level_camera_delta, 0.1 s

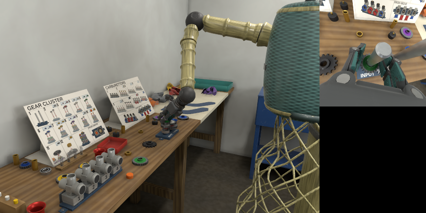R 40 489 1443, -48 72 50, 72 0 69, 48. Base. Camera 601, 1 28 96, 100 -2 0

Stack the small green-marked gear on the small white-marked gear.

R500500499500501500515 B500500500
